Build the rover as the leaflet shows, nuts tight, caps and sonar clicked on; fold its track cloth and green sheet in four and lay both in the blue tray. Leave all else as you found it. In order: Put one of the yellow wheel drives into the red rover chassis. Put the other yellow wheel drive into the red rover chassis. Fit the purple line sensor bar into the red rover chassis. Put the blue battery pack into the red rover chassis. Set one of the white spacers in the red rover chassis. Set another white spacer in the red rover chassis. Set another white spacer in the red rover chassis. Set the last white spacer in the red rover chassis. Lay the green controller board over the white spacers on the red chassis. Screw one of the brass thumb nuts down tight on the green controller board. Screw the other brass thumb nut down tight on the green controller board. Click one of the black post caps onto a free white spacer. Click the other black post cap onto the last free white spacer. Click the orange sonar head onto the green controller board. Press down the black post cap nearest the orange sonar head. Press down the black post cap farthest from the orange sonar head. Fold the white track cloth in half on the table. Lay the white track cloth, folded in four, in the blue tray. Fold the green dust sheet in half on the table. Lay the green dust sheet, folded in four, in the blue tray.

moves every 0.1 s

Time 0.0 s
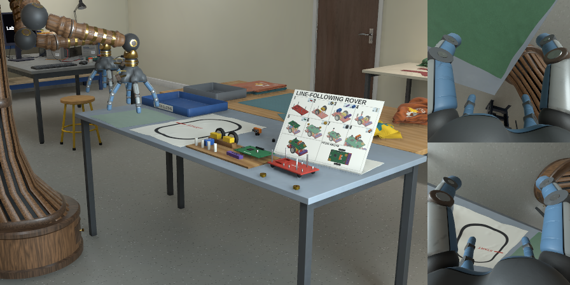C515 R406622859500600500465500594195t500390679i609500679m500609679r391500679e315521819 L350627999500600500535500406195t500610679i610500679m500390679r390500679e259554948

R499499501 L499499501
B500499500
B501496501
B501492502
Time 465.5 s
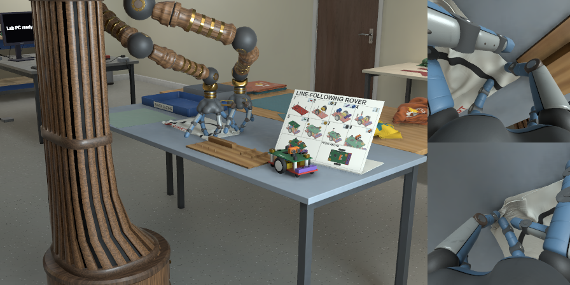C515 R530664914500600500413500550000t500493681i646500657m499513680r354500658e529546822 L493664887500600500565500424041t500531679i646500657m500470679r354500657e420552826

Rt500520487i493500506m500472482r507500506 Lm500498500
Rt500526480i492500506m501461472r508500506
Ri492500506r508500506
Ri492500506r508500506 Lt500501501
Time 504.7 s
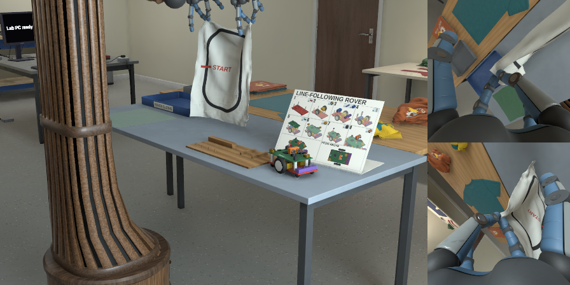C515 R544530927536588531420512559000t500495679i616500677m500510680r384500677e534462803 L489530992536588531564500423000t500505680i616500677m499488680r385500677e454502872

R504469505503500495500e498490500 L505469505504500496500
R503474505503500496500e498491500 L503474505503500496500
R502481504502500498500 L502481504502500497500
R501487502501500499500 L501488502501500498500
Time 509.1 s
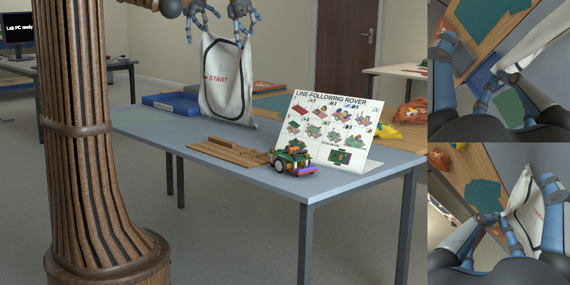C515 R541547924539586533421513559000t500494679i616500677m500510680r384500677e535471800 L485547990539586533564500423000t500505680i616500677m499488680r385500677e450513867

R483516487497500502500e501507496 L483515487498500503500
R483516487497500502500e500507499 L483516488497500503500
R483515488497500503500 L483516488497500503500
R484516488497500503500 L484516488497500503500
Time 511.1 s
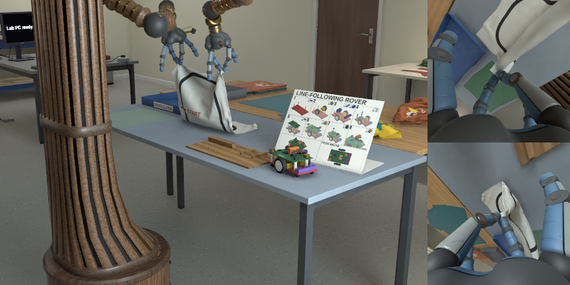C515 R508587897519597515418506558000t500494679i616500677m500510680r384500677e535491794 L452587963519597516564500423000t500505680i616500677m499488680r385500677e435532849

R485517488497500504500 L485518489497500504500
R485518488497500504500 L485518489497500504500
R485518489497500503500 L485518489497500503500
R485518489497500503500 L485518489497500503500
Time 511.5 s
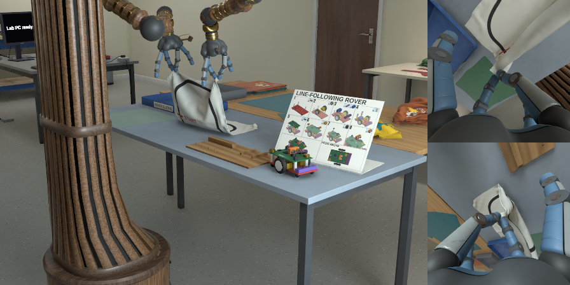C515 R502596891513599511418505557000t500494679i616500677m500510680r384500677e535496793 L446596958514598511564500423000t500505680i616500677m499488680r385500677e431536846

R486516490497500503500 L486516490497500503500
R487514491498500502500 L488514491498500503500
R490511493498500502500 L490512492498500502500
R493507495 L493508495
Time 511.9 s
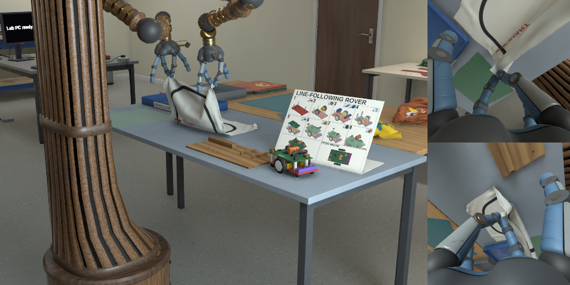C515 R498602887510599508418503557000t500494679i616500677m500510680r384500677e534501793 L441602954510599508564500423000t500505680i616500677m499488680r385500677e428538844

R495503497 L495503498499500501500
hold
hold
R499499501 L499500500
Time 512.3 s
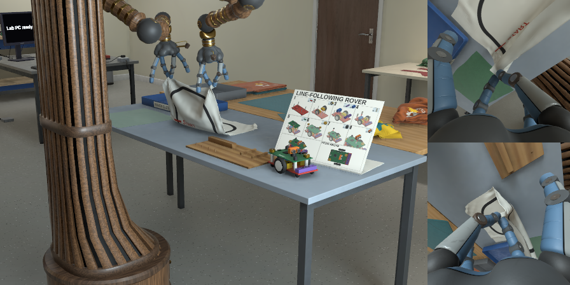C515 R497603887510599508418503557000t500494679i616500677m501510680r384500677e534501793 L441602953509599508564500423000t500505680i616500677m499488680r385500677e428538844

hold
hold
hold
L499500500
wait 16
R500503501 L500503501
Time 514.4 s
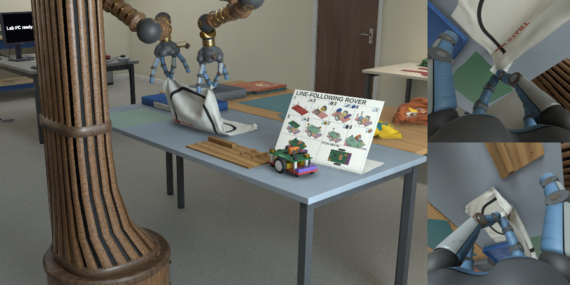C515 R497603887510599508418503557000t500494679i616500677m501510680r384500677e534501793 L441603953509599508564500423000t500505680i616500677m499488680r385500677e428538844

R502507502500500501500 L502507503
R505511504499500501500 L505512505499500501500
R508514507499500501500 L507514507
R510515509 L509514510
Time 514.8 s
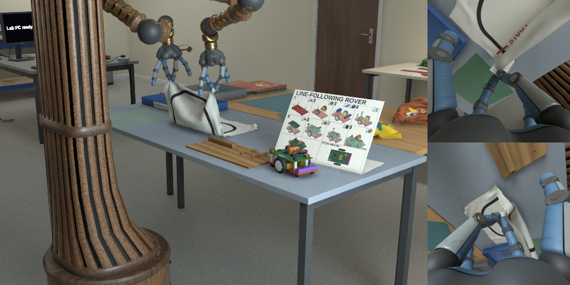C515 R500608889508599507418503557000t500494679i616500677m501510680r384500677e534504794 L444608955508599507564500423000t500505680i616500677m499488680r385500677e429540847

R512513510499500501500e500504510 L511513511499500501500
R514510512e501501511 L513511513
R515509514 L514510514
R516509515500500500500 L515509514500500500500
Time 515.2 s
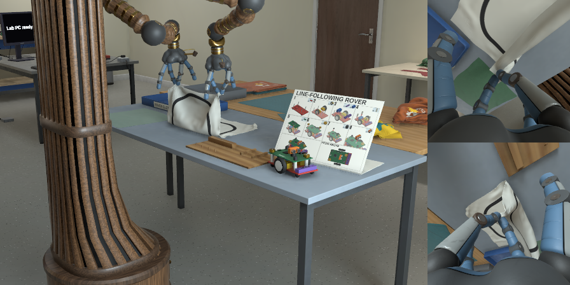C515 R507613894507600506418502557000t500494679i616500677m501510680r384500677e534506799 L450613961507600506564500423000t500505680i616500677m499488680r385500677e432541854

R517508515499500501500 L516508514
R517508515 L516508515500500500500
R516509515 L515509515499500501500
R515510514500500500500 L515511514
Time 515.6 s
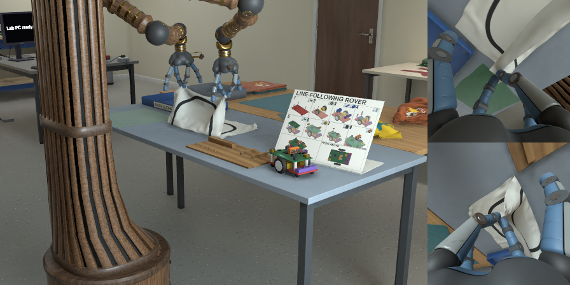C515 R515618901505600504418502557000t500494679i616500677m501510680r384500677e533508804 L458618967505600504564500424000t500505680i616500677m499488680r385500677e435542862

R515511513 L514512513
R514512513500500500500e498506514 L513512512e507499518
R513512513e498506516 L513512513500500500500
R514513513500500500500 L513513512
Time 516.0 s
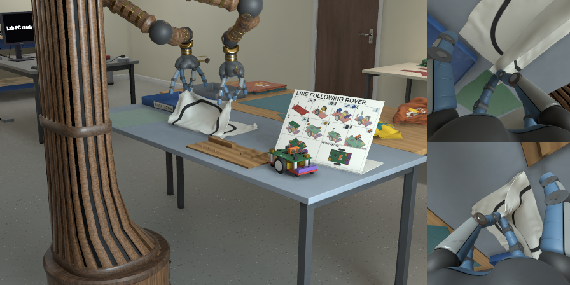C515 R522623907505600504418502557000t500494679i616500677m501510680r384500677e533511810 L465623973504600504564500424000t500505680i616500677m499488680r385500677e438542870

R513514513 L513514512500500500500
R513514512500500500500 L513515512
R513514512 L512515512500500500500
R513515512500500500500 L512515512
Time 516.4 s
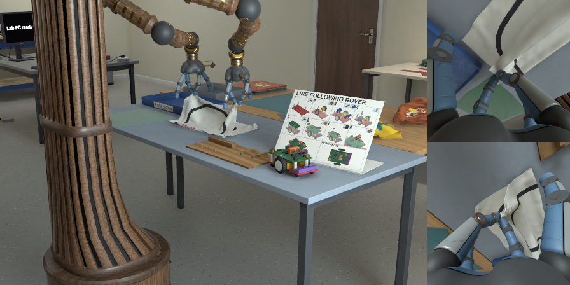C515 R528630912503600503418501557000t500494679i616500677m501510680r384500677e531515816 L471630979503600503565500424000t500505680i616500677m499488680r385500677e439543878

R512515512 L512515512
R512515512500500500500 L512515512500500500500
R513514511499500500500e494509520 L511515511
R512515511e493510520 L511516511499500500500
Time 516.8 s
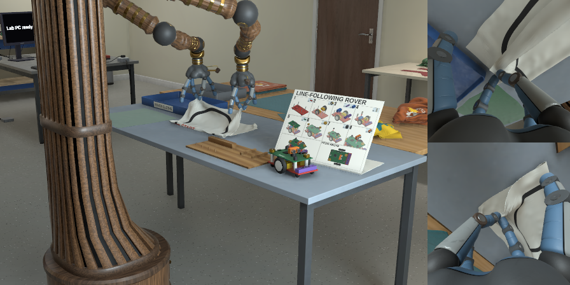C515 R535638918502600502418501557000t500494679i616500677m501510680r384500677e529520823 L477638984502600502565501424000t500505680i616500677m499488680r385500677e440544886

R512516511500500500500e492512520 L511516511
R511517511500500501500 L511516511500500500500
R511517510499500501500 L510517510500500500500
R511517509 L510517510499501500500
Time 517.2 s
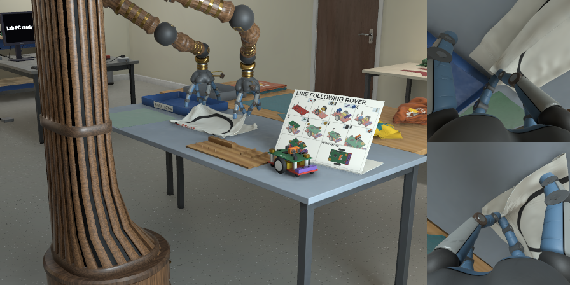C515 R541646922500600500418500557000t500494679i616500677m501510680r384500677e525525831 L483646989500600501565501424000t500505680i616500677m499488680r385500677e440545897

R511516511 L510517510
R511517511 L510517510
R511517510 L510517509
R509515509 L509515509
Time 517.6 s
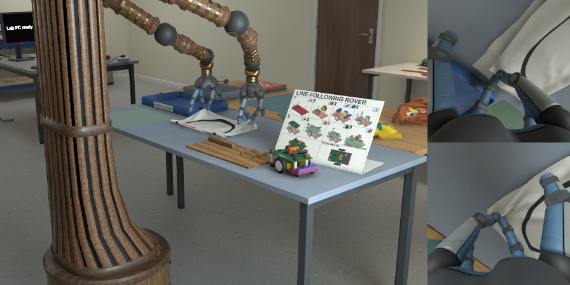C515 R546654927500600500418500557000t500494679i616500677m501510680r384500677e520531840 L488654993500600500564500423000t500505680i616500677m499488680r385500677e439547908

R508513508 L507514508
R505511506 L505511506
R503507504 L503507503
R501502502500500500500 L501502501
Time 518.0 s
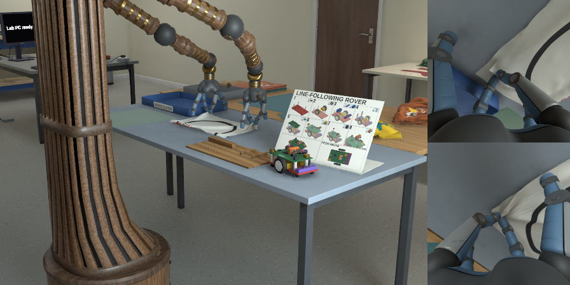C515 R549660930500600500418500557000t500494679i616500677m501510680r384500677e516535846 L491659996500600500564500423000t500505680i616500677m499488680r385500677e438547915

L499499500500500500500
hold
hold
hold
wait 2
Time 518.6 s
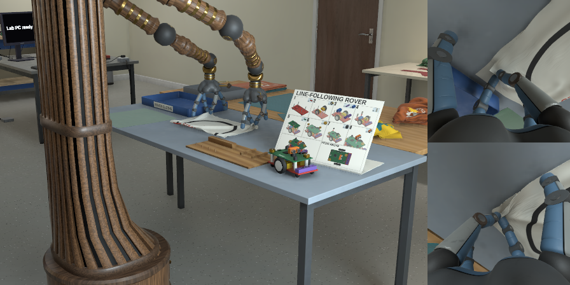C515 R550660930500600500418500557000t500494679i616500677m501510680r384500677e515535847 L491660996500600500564500423000t500505680i616500677m499488680r385500677e438547916

hold
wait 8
R500502500 L499502503
R502505500 L499505505
R502506501 L500507504
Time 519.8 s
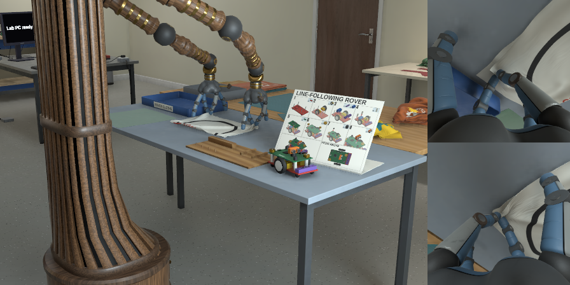C515 R551661930500600500418500557000t500494679i616500677m501510680r384500677e514536848 L492661997500600500564500423000t500505680i616500677m499488680r385500677e437547918

R501505502 L501506502
R499505502 L502506499
R496505503500500499500 L502505496
R496504502 L500503496
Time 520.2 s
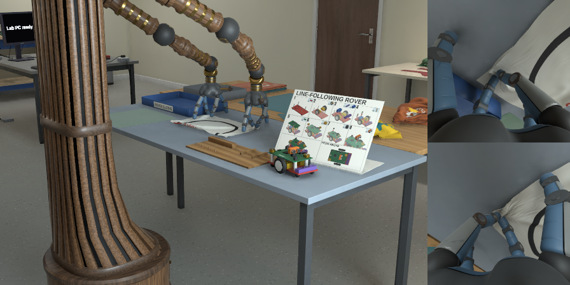C515 R551664932500600500418500557000t500494679i616500677m501510680r384500677e511538851 L493664997499600500564500423000t500505680i616500677m499488680r385500677e436548921

R497502501 L500502497t500473482
L499503499
R498502500
hold
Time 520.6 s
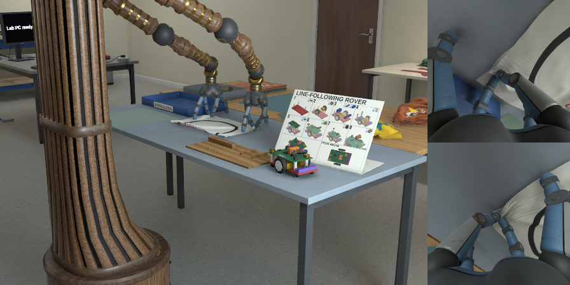C515 R551664932500600500418500557000t500494679i616500677m501510680r384500677e510539852 L493664997500600500564500423000t500505680i616500677m499488680r385500677e436548922

hold
R499502499t500521485i502500499m499468476r497500499 L497502501t500477485i503500499m501533476r497500499
Rt500507493i514500492m499485488r486500492 L496502502t500496494i514500493m501514488r485500492
R500502498t500486501i517500491m499505497r483500490 L496502503t500518498i521500488m501490497r479500488
Rt500486500i522500486m499513500r480500487 L496502503t500525499m501482499r480500487
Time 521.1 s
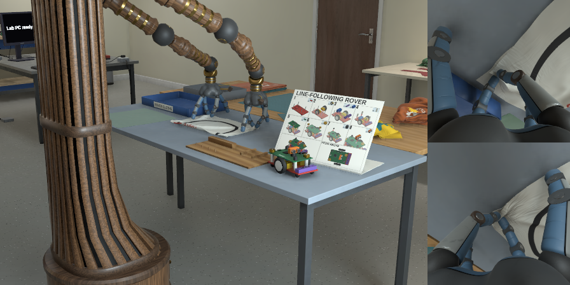C515 R551665932500600500418500557000t500491678i627500671m501511677r373500671e510539852 L493665998500600500564500423001t500508678i628500671m500488676r372500671e435548922

R500500498t500483501i518500487m499514501r481500486 L496500502t500526500i516500489m500478502r484500488
Rt500485502i513500490m499514503 L496499501t500520501i512500491m500486503r489500491
R499499498m500512503 L496499500t500514501m500492502
R499499498t500493502m500510503 L496499501t500506501m500495502
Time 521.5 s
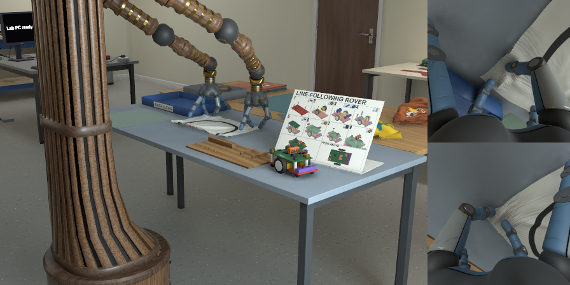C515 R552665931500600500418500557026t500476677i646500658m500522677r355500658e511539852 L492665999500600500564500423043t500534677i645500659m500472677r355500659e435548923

R499499498t500500501m500501500r499500500 L496500502t500495500i499500500m500503499r501500501
R499500498t500510496i497500503m500489495r503500503 L496500502t500485496i497500502m500514494r507500506
Rt500517492i493500506m500478489r507500506 L496500502t500479492i495500504m500524488
R499499499t500518490i491500508m500475486r508500506 L496499503t500484492i494500504m500520488r508500506e500497509
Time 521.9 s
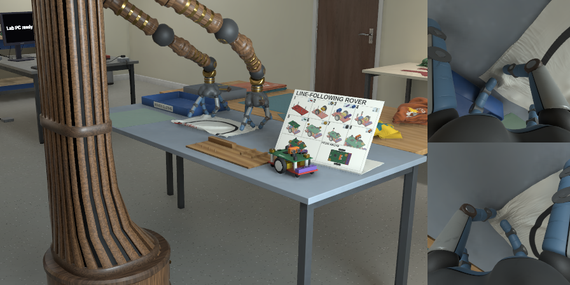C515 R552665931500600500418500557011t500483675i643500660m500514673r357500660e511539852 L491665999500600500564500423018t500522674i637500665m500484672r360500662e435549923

Rt500510495i492500506m500485492r508500506e497499508 L496498502t500509505i505500496m500485507r494500495e500496509
Rt500503499i492500506m500496498r508500506 L497498501
Rt500500501i493500505m500499501r508500505 L497498501
Rt500499501i497500502m500502502r508500505 L496499501m500490504r498500498
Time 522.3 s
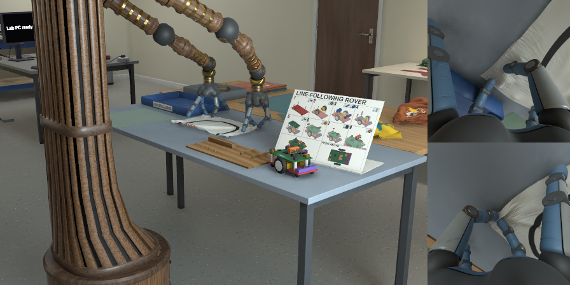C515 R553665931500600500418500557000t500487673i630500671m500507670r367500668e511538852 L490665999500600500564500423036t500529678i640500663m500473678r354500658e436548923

Rt500498502m500504504r508500505 Lt500501500i505500496m500493502
Rt500498503m500505505r508500505 Li505500496m500493502
Rt500497503i504500497m500506504r507500504 Lt500504500i504500496
Ri507500495m500504503r502500501 Lt500504501m500495502
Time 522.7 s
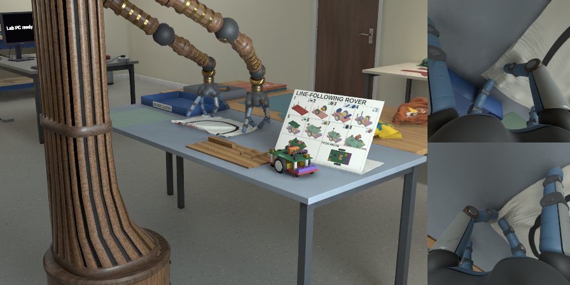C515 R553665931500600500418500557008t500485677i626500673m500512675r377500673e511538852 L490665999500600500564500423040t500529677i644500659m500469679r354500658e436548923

Rt500499501i510500493m500503502r495500497 Lt500504501i503500497
Rt500494502i519500485m500509504r480500487
Rt500493502i518500486m500512504r480500487 Lt500503502
R498498499m500513504r484500488
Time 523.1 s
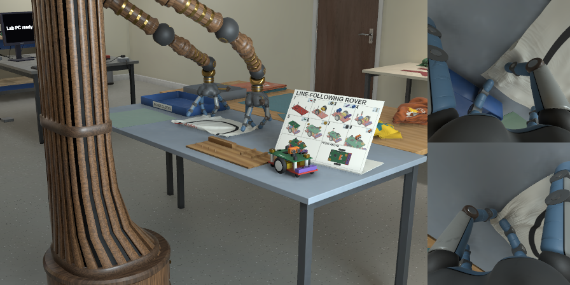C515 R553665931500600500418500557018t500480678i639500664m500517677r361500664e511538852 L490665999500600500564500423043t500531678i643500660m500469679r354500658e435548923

Rt500496501i508500493m500512503 Lt500501502
Rt500499500
Ri502500498 Lm500497501
Rt500501500
Rm501505503
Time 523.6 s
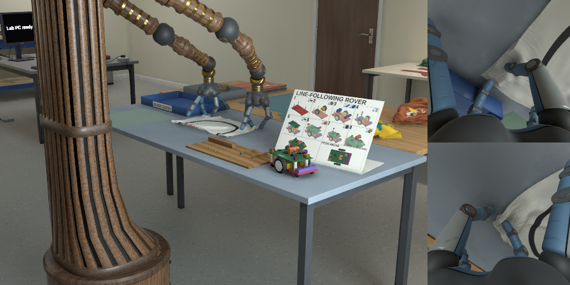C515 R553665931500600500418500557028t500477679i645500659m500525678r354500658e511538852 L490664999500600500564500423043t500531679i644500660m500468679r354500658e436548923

Rm501504503 Lm500498501
hold
Lm499499501
Rm500504502
R497501499m500503502
Lm500499500
Lt500501500
Lm500499500
hold
R498499499t500496500m501508502 L498499500t500506500m500495500
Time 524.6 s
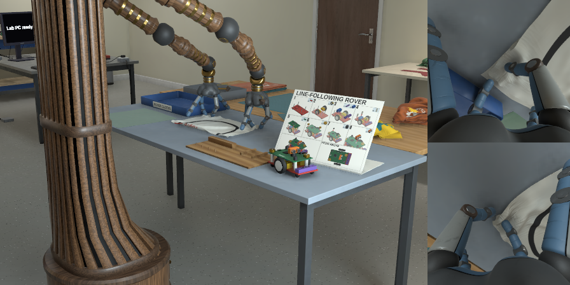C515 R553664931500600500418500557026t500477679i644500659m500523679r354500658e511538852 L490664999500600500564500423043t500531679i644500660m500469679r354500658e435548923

R498495499t500490500m501515502 L498494499m500494500
R498490499t500489500m501518501 L498487499t500506500m500494500
R498484499m500512500 L499480498t500501500
R498482499m499501499 L499477495t500498500m500501500
